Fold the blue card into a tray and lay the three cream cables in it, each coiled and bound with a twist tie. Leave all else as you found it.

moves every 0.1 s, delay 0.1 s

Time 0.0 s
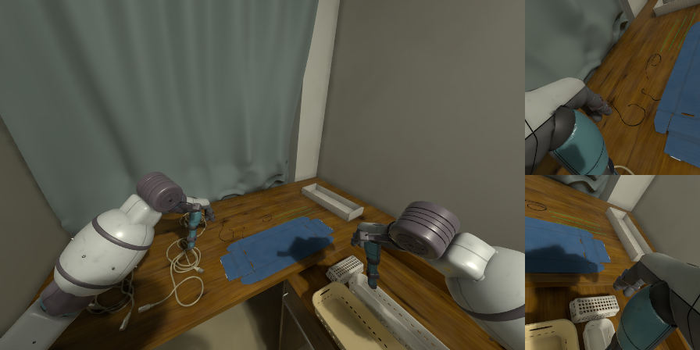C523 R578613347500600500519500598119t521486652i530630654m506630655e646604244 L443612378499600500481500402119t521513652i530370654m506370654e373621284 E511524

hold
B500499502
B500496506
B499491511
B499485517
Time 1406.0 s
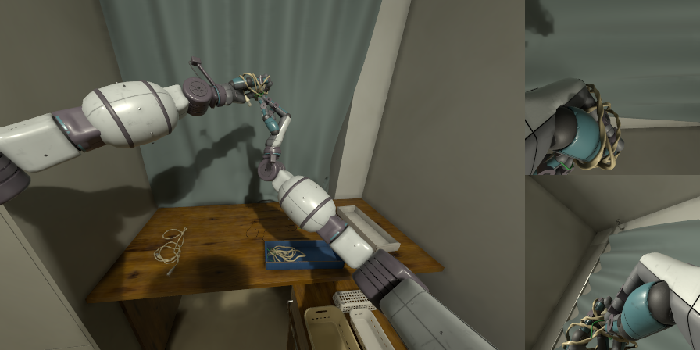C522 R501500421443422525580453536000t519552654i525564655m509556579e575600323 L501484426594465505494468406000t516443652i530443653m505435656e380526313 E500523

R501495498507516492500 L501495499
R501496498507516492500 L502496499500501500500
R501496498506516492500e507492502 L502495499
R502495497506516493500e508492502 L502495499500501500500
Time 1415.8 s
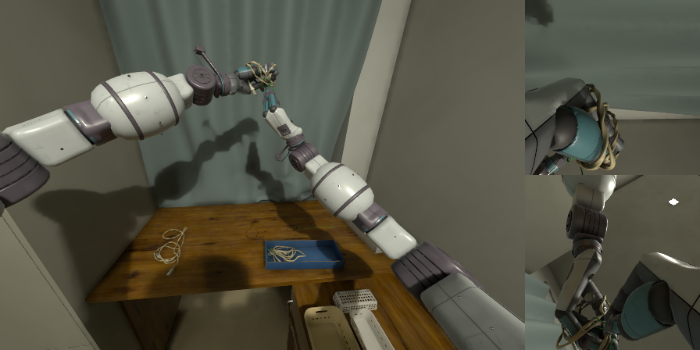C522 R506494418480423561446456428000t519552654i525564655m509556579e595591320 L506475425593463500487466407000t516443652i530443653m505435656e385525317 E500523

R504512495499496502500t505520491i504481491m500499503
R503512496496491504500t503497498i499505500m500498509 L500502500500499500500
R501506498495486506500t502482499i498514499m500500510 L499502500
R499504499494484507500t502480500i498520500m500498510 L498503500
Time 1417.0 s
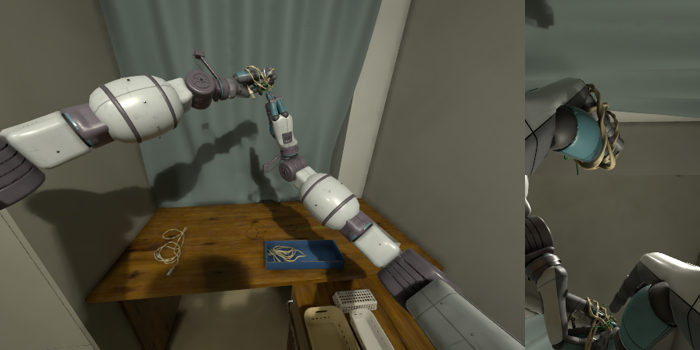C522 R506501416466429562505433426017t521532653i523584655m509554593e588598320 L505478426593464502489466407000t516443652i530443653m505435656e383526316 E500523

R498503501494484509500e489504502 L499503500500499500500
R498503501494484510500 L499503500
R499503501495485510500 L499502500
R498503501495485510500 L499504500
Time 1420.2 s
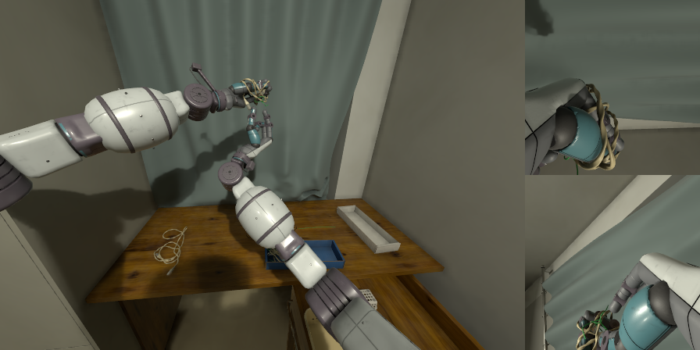C522 R497510418498405531571521568017t521532653i523584655m509554593e544612319 L501487427593465506494468406000t516443652i530443653m505435656e379528313 E500523

R495502500500488515500e496494503 L499503500
R494502501501488515500e498492505 L499503500
R494502501501488515500e500491505 L499502500
R495501500501488515500e503488506 L499502501500499501500
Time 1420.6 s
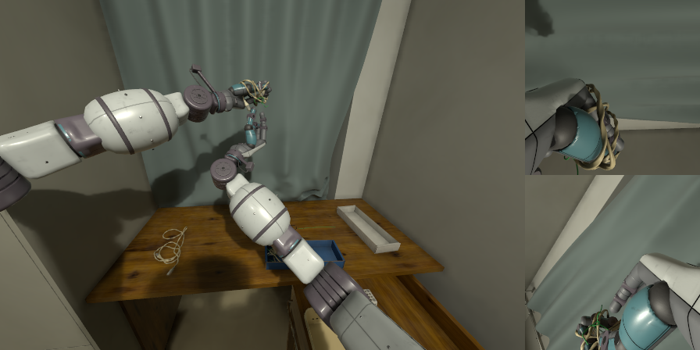C522 R495511419514406531551533579017t521532653i523584655m509554593e544609320 L501489427593465506494467406000t516443652i530443653m505435656e379529313 E500523

R495500499502488515500e499491505 L499502500
R495500499502489516500e496493504
R494502500502489516500e498492505 L499504500
R494499500502489516500e501488506 L498501501
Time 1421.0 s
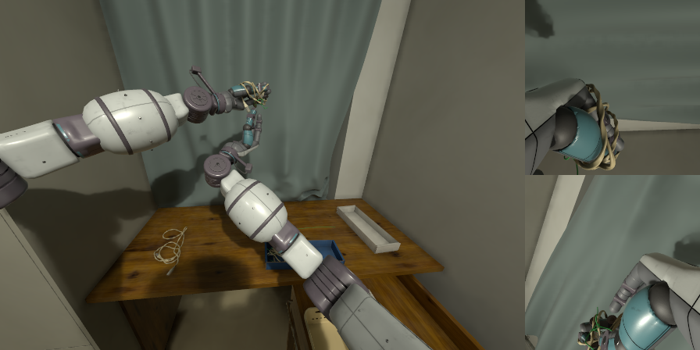C522 R494512418530410532529540587017t521532653i523584655m509554593e543605323 L500490427594466507495467406000t515443652i530443653m505435656e378528313 E500523

R495500501502489516500e503487506 L498502501
R495502500502489516500e499493503 L499503500500499500500
R496500499502490515500e499494503 L500502500
R497500499501494509500e500496502
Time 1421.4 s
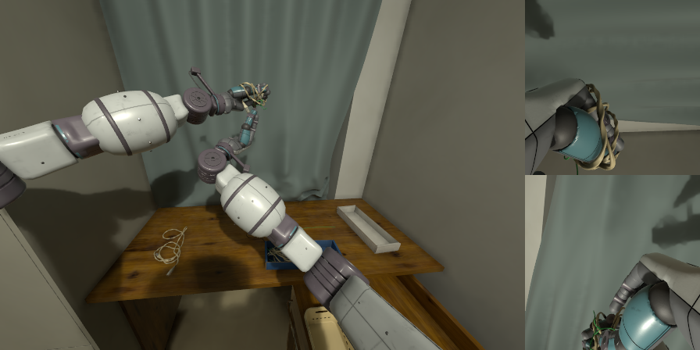C522 R492513419545417535505541591017t521532653i523584655m509554593e543601324 L500491427594466508496468405000t516443652i530443653m505435656e377528312 E500523

L500501500
hold
hold
R501498501t500502500i500499500
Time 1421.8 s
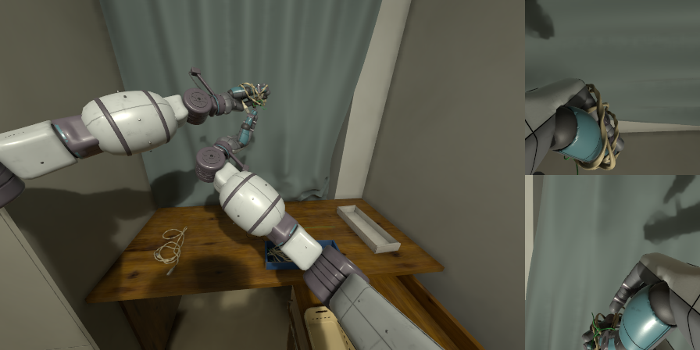C522 R492513418548420536500540591017t521532653i523584655m509554593e543599325 L500491427594466508496468405000t516443652i530443653m505435656e377528312 E500523

R501496501t500505500i500496500
R502495501
R502495502t500501500i500501500
R503495502t501507499i501494499m500500498
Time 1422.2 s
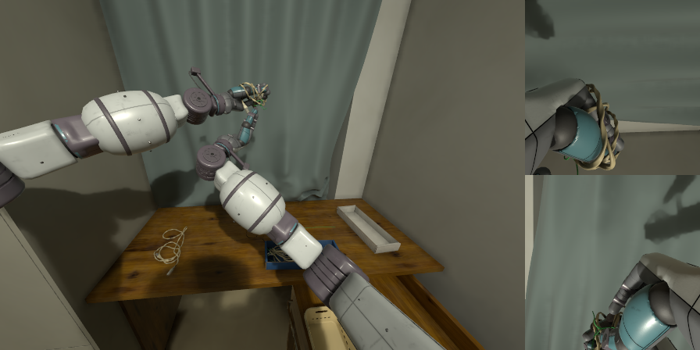C522 R493511419547420536500540591011t521536653i523581655m509554593e543599325 L500491427594466508496468405000t516443652i530443653m505435656e377528312 E500523

R503495502t500500501i500499500m499500500
R502496502t501505499i501495499m500500499
R502496502t501514496i502486496m500500497
R501497501t500499500i500501501m500500501
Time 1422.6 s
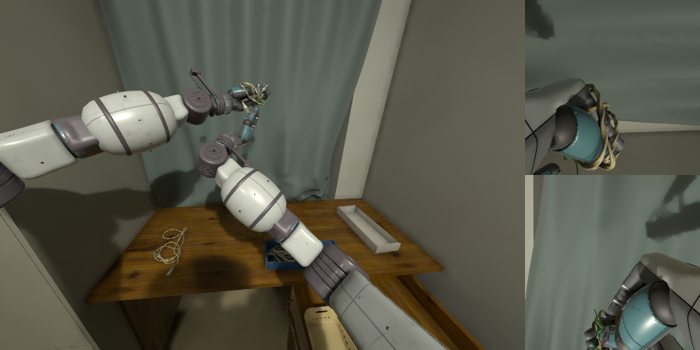C522 R493509420547420536500540591007t522539653i524578654m509554592e543598326 L500491427594466508496468405000t516443652i530443653m505435656e377528312 E500523

Rt499495501
hold
hold
R502498501
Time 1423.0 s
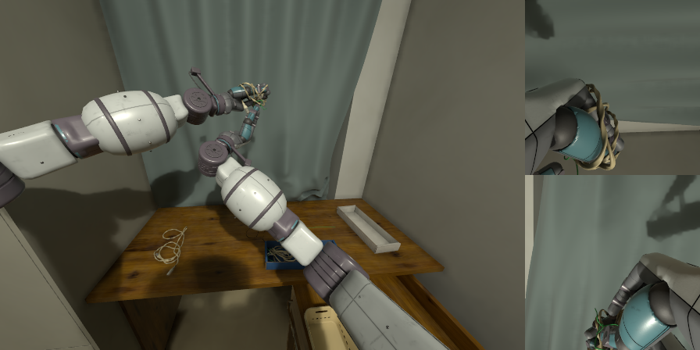C522 R494509420547420536500540591009t521538653i524579655m508554593e543597326 L500491427594466508496468405000t515443652i530443653m505435656e377528312 E500523

R503495503
R504493504
R504494503e504494502
R504495503500499500500
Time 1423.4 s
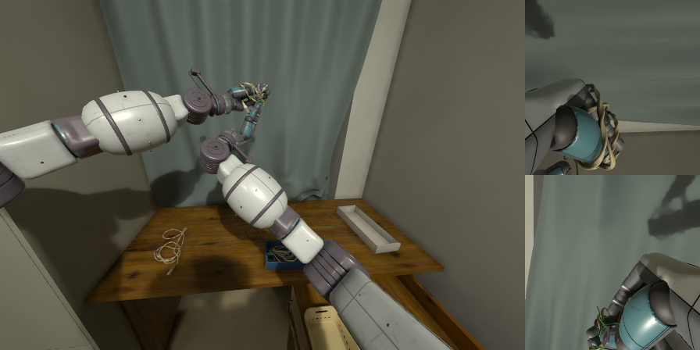C522 R495507421548420536500540591009t521537653i524579655m508554593e543596327 L500491427594466508496468405000t516443652i530443653m505435656e377528312 E500523

R503494503
R502497503
hold
R500500500
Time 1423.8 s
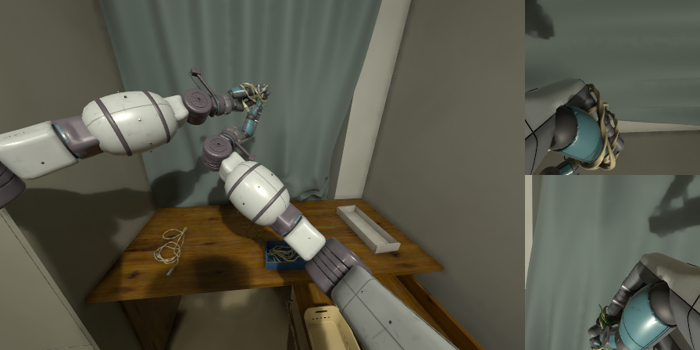C522 R496505423547420536499540591009t521537653i524579655m508554593e545595327 L500491427594466508496468405000t516443652i530443653m505435656e377528312 E500523

hold
hold
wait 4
R501500500t500504500i500495500
Rt500505500i500494500
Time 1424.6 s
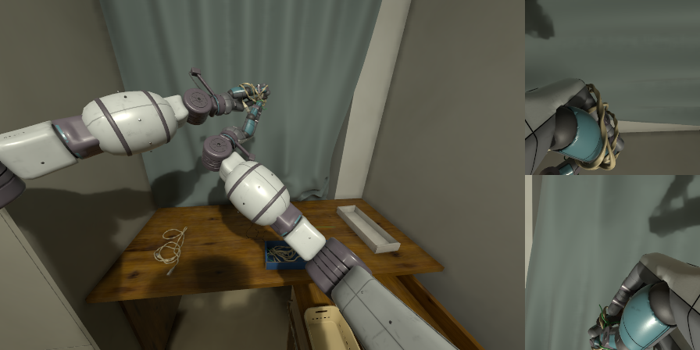C522 R496505422547420536499540591009t521537653i524579655m508554593e545595327 L500491427594466508496468405000t516443652i530443653m505435656e377528312 E500523

Rt500505500i500494500
Rt500504500i501493500
Rt500504500i501494500
Rt500504500i501493500
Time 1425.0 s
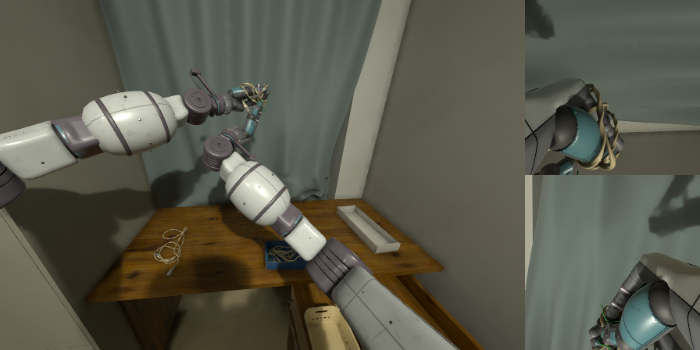C522 R496505422547420536499540591001t521542653i524573656m508554593e545595327 L500491427594466508496468405000t516443652i530443653m505435656e377528312 E500523

Rt500505500i501493499
Rt500505500i501492499
Rt500506499i501493498
Rt501508499
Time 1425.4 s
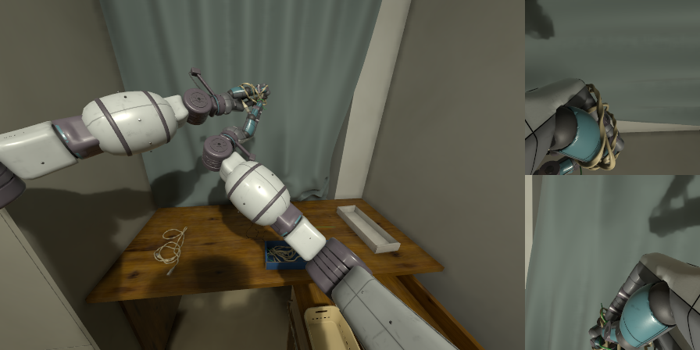C522 R496505422547420536499540591000t521544654i525568656m508554593e545595327 L500491427594466508496468405000t516443652i530443653m505435656e377528312 E500523

Rt501510497i501492497m500500499
Rt502522493i503482493m500500496
Rt504533487i505473487
Rt504535486i505472486m500500496
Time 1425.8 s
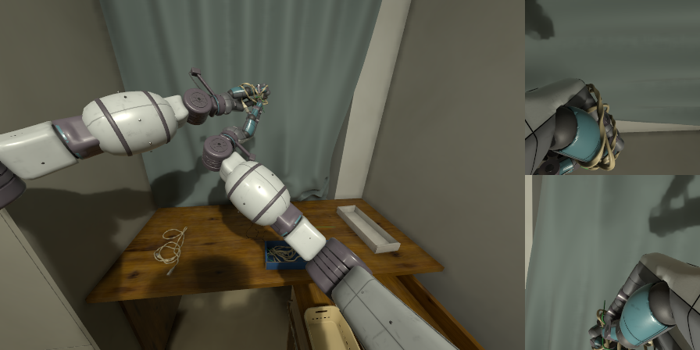C522 R496505422547420536499540591000t521545654i526561654m508554592e545595327 L500491427594466508496468405000t515443652i530443653m505435656e377528312 E500523

Rm500500496
R501500500m500500496
R501499500i505472486m500500496
R501499500m500500496
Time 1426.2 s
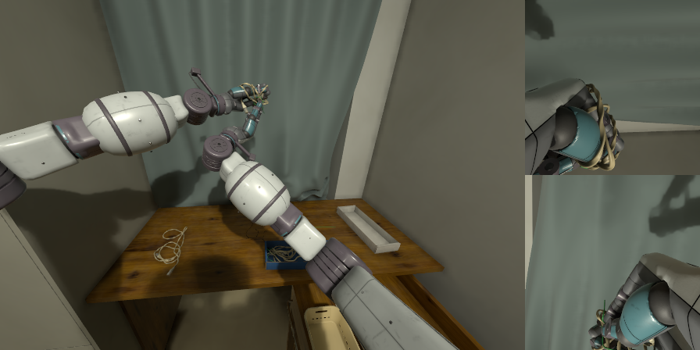C522 R497505422547420536499540591000t521546654i526560654m508555587e545595327 L500491427594466508496468405000t515443652i530443653m505435656e377528312 E500523

R501499499t504534486m500500496
R501499499m500500496
Rm500500496
Rm500501497
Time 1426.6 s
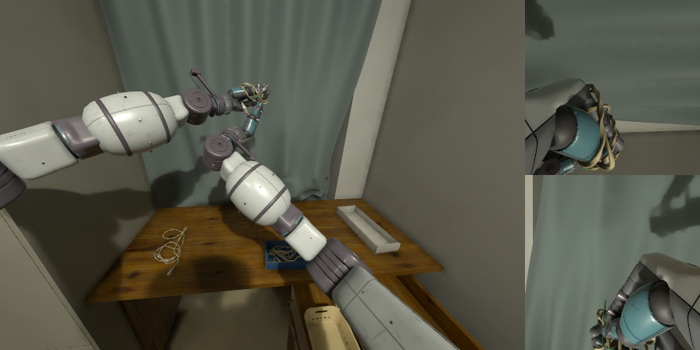C522 R497505422547420536499540591000t521546654i526560654m508555582e545595327 L500491427594466508496468405000t515443652i530443653m505435656e377528312 E500523

hold
hold
hold
hold
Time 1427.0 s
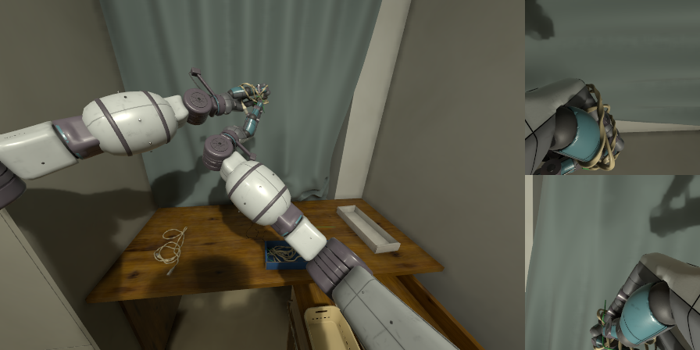C522 R497505422547420536499540591000t521546654i526561654m508556579e545595327 L500491427594466508496468405000t515443652i530443653m505435656e377528312 E500523

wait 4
R501501500502502494500
R502502500504503488500
R504504501505504485500e525500501
R505503502505503485500e527498501
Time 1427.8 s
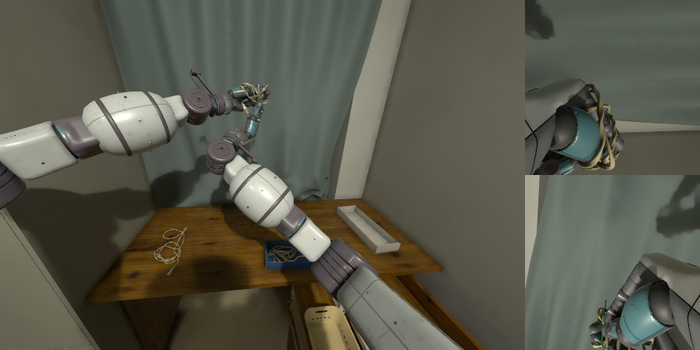C522 R497505422539414532506537593000t521546654i526561654m508556579e549596327 L500491427594466508496468405000t515443652i530443653m505435656e378528312 E500523

R504502501505503485500e526497501
R503502500504503485500e524498500
R503502500504504485500
R503502501505504485500
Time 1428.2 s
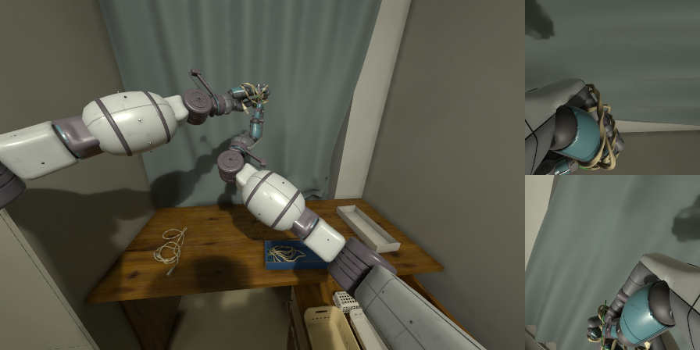C522 R498506422521405525517529594000t521546654i526561654m508556579e559595327 L500491427594466508496468405000t515443652i530443653m505435656e377528312 E500523

R503502501505503485500
R504503501505503485500e526493499
R504502501505503485500e526491499
R504501501505503485500e525491499
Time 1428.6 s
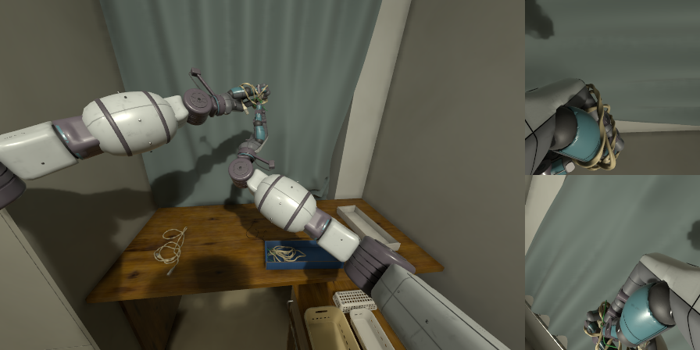C522 R498506422501402517527517595000t521546654i526561654m508556579e569593327 L500491427594466508496468405000t515443652i530443653m505435656e377528312 E500523

R503502501504503485500e524493499
R503502500505504485500
R503501500505504485500
R503501501505503485500
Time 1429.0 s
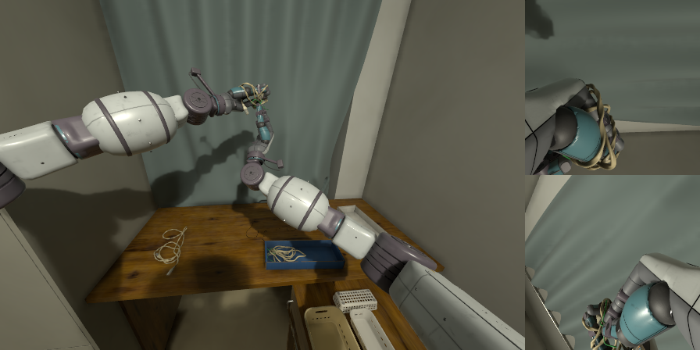C522 R498506422481402511534504594000t521547654i526561654m508556579e578590326 L500491427594466508496468405000t515443652i530443653m505435656e377528312 E500523

R504500500505503485500e525487497
R504500500505503484500e525485497
R504500500505504484500e523485496
R503501500504503486500e520487496 Lt507487495i499507497
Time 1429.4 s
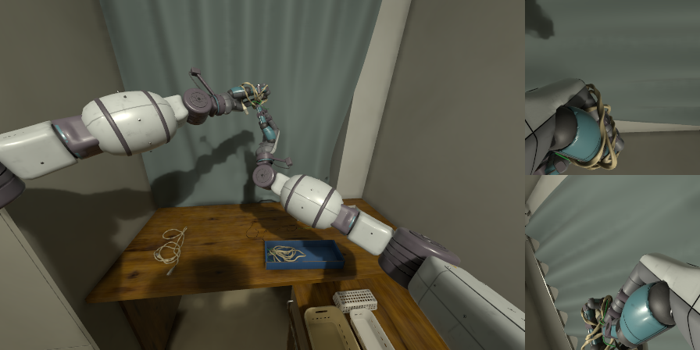C522 R499507422463407506537492592000t521547654i526561654m508556579e588585325 L500491427594466508496468405000t515443652i530443653m505435656e377528312 E500523

R501501500503502491500 Lt507488496i499506498
hold
R499501500500500499500
hold
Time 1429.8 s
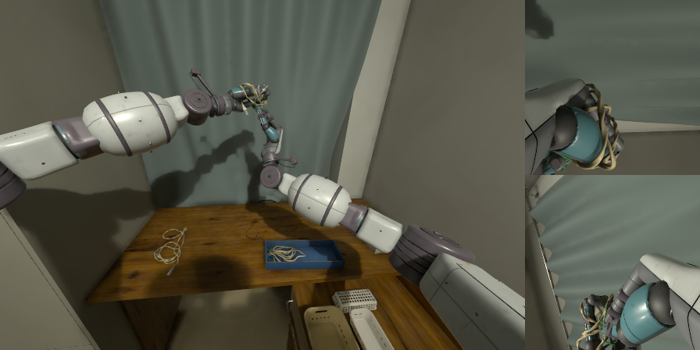C522 R499508422451413504539483591000t520548654i526560654m508556579e593582325 L500491427594466508496467406000t516442652i530443653m505435656e377528312 E500523

hold
hold
R501498499503507498500 L500499500
R501498499505514495500 L500498500501501500500
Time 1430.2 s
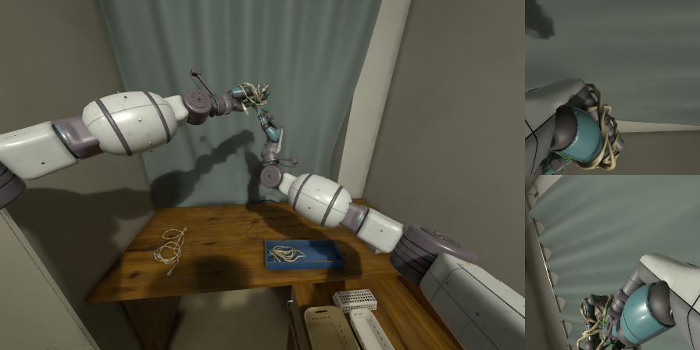C522 R499508422451413504539483591000t520548654i526560654m508556579e593582324 L500491427594466508496468405000t516442652i530443653m505435656e377528312 E500523

R500498499506517494500 L499498499
R500498499507517494500e495498503 L499500500500501500500t507487496i499507497m501508496
R500498499507517494500 L499497499t507488496i499506498
R501497498507517494500 L500498499500501499500
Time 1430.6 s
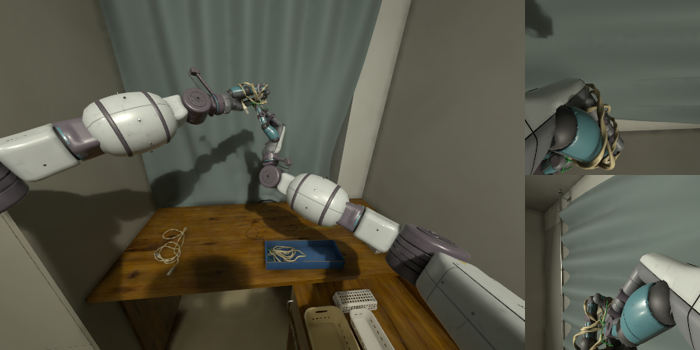C522 R499506422445417509558470576000t519548654i526560654m508556579e591582325 L500490427594466507495468405000t515442652i530443653m505435656e378530313 E500523

R501498498506517494500 L501498498
R501497498507517494500e497496502 L500499499t507487496i499507497
R501498498507517494500 L500498499500501500500t507488496i500506498
R500497498507517494500 L500498499
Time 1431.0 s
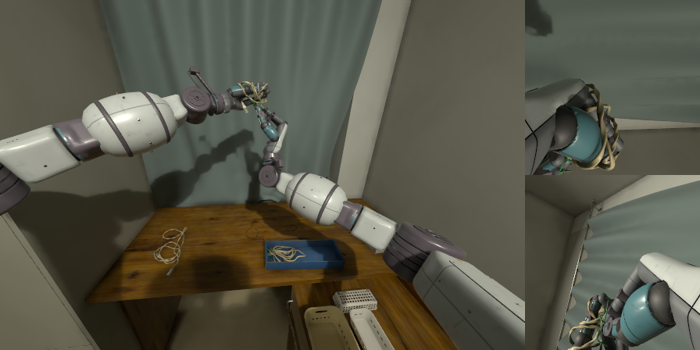C522 R499506421441421516571458556000t519548654i526560654m508556579e590581326 L499489426593465506494468405000t515443652i529443653m505435656e377531313 E500523

R500499499506517494500 L500499500500501500500
R500497498507516494500 L499498500
R500497498507516494500e499494502 L500499499
R500498498507517494500 L500498498500501499500
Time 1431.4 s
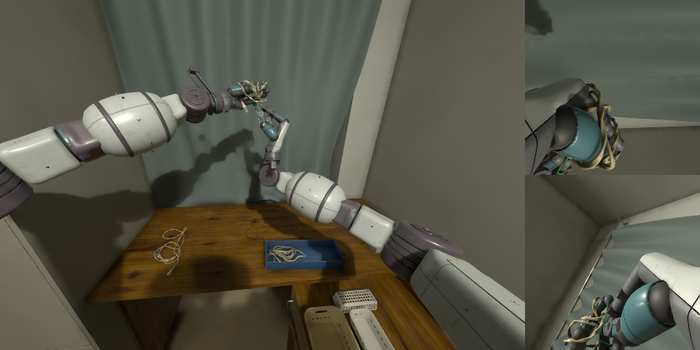C522 R499505421439425524578447534000t519548654i526560654m508556579e589581326 L499489426594465505493468406000t516442652i531443653m505435656e378532313 E500523

R500498497507517494500 L500498498
R500498497506516494500 L500499500500501500500
R500497497506516494500 L500498500501501500500
R500498498507517494500e501494501 L500498499
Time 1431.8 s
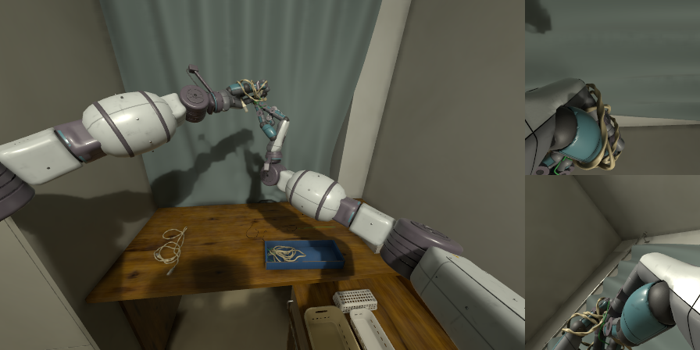C522 R499504420439428532578438509000t519548654i526560654m508556579e588579327 L499488425593464504491468406000t516442652i531443653m505435656e378533313 E500523

R499498498507517493500 L499499499500501499500
R499497497507517493500 L499498499
R499498497507516493500 L500499499
R499499497507516494500 L500498499500501500500
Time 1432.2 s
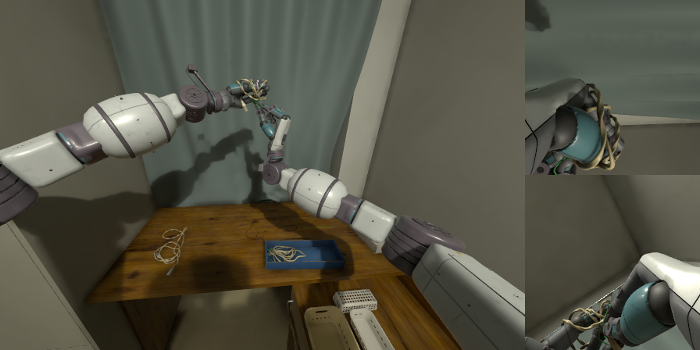C522 R499503419441430539572432487000t519548654i526560654m508556579e589577327 L499488425593464503490468406000t516442652i531443653m505435656e378535314 E500523

R500497497507517494500e504493500 L500498499
R499498497506517493500 L499499500500501500500
R499497497506517493500 L499497499e500498500
R499498498506516493500 L500498499e500499500
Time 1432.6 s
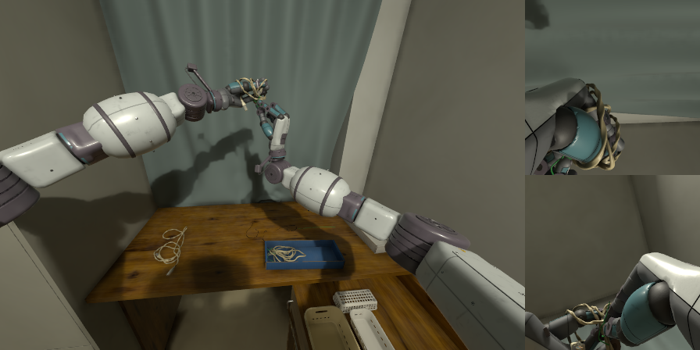C522 R499502418446431548557428461000t519548654i526560654m508556579e590575327 L499487425593464501489468406000t516442652i531443653m505435656e378535314 E500523

R499498497507516493500 L500498499500501500500
R499498497507516493500
R498499498506517494500 L500499500
R499499498506517494500 L500499499500501499500
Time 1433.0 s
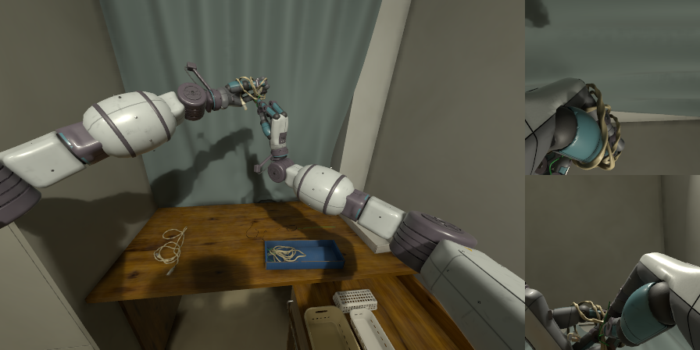C522 R499502418451431554538428442000t519548654i526560654m508556579e593574327 L499486424593464500488468406000t516442652i531443653m505435656e378536314 E500523

R499499498507516493500e508493498 L500498499
R500499498507516493500
R500499499506517493500 L501499500
R500500499506517493500 L502500500499500500500
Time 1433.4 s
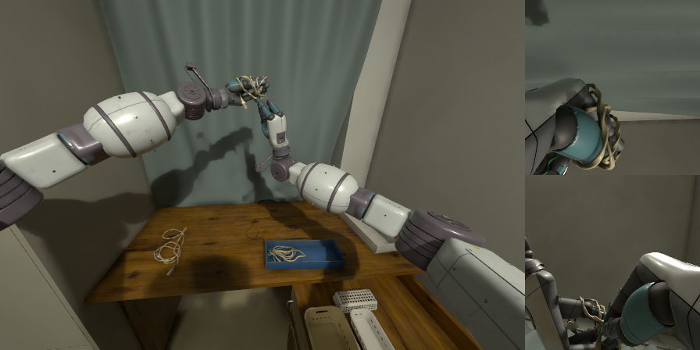C522 R499501417458430558519431430000t519548654i526560654m508556579e595572326 L499485424593463500487468406000t516442652i531443653m505435656e379536315 E500523

R501500499506516493500e510494497 L502500501
R501499499506516493500 L502499501
R501500499506517492500 L502500501499500500500
R500501499506517492500 L503500501e501492499
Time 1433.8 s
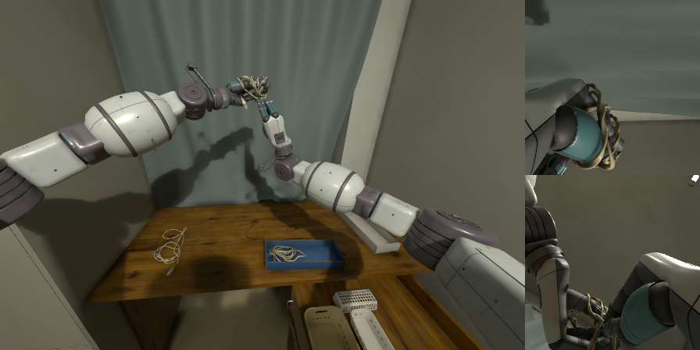C522 R499501417467429562491438422000t519548654i526560654m508556579e599570325 L500485424593463500487467406000t516442652i531443653m505435656e379536315 E500523

R500500499506517493500 Le501492499
R500499499505516493500 L502499500499500501500
R500501500505516492500 L502501500
R501501500506516492500 L503499500
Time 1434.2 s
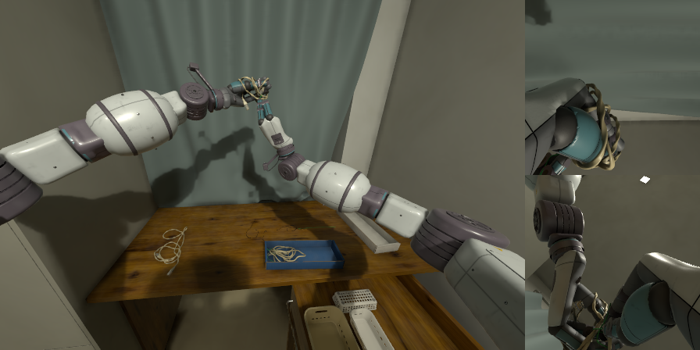C522 R499502417475427563465446423000t519548654i526560654m508556579e602570324 L501486425593463500487466407000t516442652i531443653m505435656e379534315 E500523

R501500500506516493500e510496497 L503500501499500500500
R501501501506517493500 L502501501
R500500501506517492500 L502501501499500500500
R500500500506516492500 L502498500
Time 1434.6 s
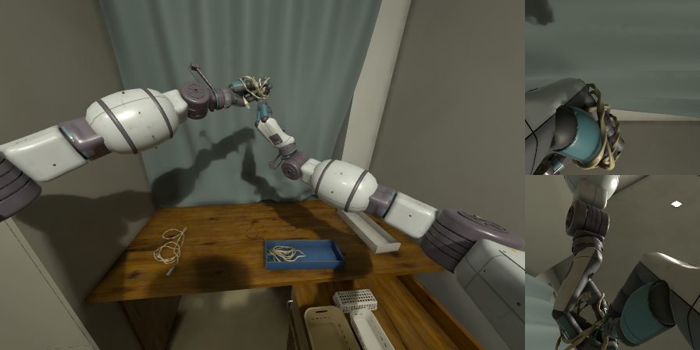C522 R500501417481424562445456429000t519548654i526560654m508556579e606569322 L501486425593463501487465407000t516442652i531443653m505435656e380532315 E500523

R501500500505516492500 L502498500
R501502500505515493500 L502500501499500500500
R500500500503510495500e505498498
R500500501501504498500
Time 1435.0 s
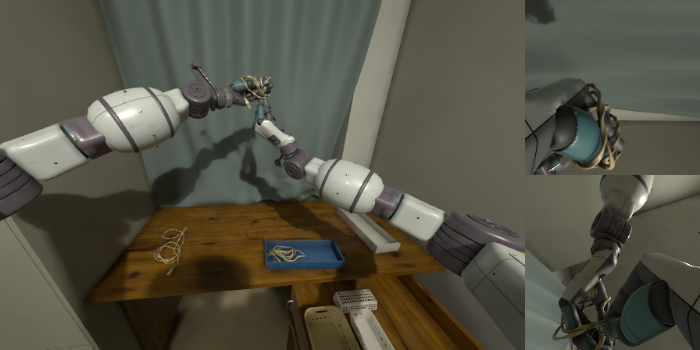C522 R500501417488420558424470443000t519548654i526560654m508556579e609569320 L502485425593463501487464408000t516442652i531443653m505435656e380531315 E500523

hold
hold
hold
hold
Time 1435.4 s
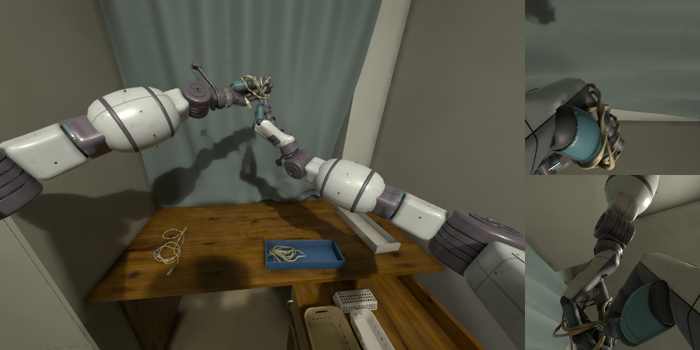C522 R501501417488420559423471444000t519548654i526560654m508556579e610569320 L502485425593463501487464408000t516442652i531443653m505435656e381531315 E500523

hold
R500500500503506497500 L501500500
R500501501505513494500 L502500500
R501501501506516492500 L503500500499500500500
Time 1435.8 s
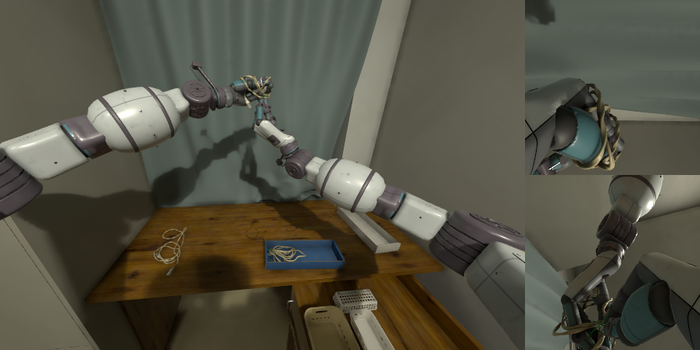C522 R501501417488419558421473446000t519548654i526560654m508556579e610569320 L502485425593463501487464408000t516442652i531443653m505435656e380531315 E500523

R501501501506517492500e506502496 L503500501
R502500501506517492500 L502499501499500500500
R501501501505516492500 L502500501
R501501502505516492500
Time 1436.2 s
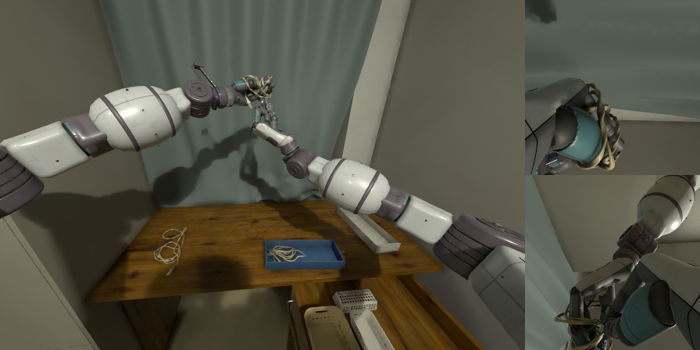C522 R501501417492415552407487465000t519548654i526560654m508556579e612570318 L504485426593463502486463408000t516442652i531443653m505435656e381530315 E500523

R501500502506516493500 L502500501499500500500
R501501501506516493500e500509497 L502500501
R501501501506516492500 L502500501499500500500
R502500502506516492500 L502499500
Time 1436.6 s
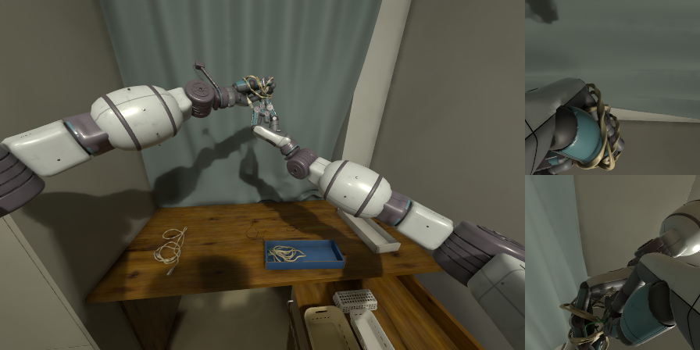C522 R502502418495412547401499487000t519548654i526560654m508556579e612574317 L504485426593462502486461409000t516442652i531443653m505435656e382529316 E500523

R502501502505516492500 L502500501499500501500
R502501502505517492500 L502500501
R502500502506517492500 L502499501499500500500
R502501502506516492500 L503500501
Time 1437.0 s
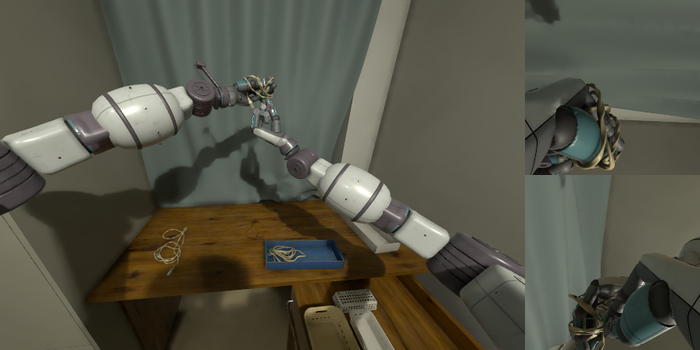C522 R502502419494408539402513515000t519548654i526560654m508556579e610581316 L505485427593463503487460409000t516442652i531443653m505435656e382528316 E500523

R502500502506516492500
R502500501506516492500 L502500500499500500500
R502501501506516492500 L502500500
R503500501506516493500 L502500500
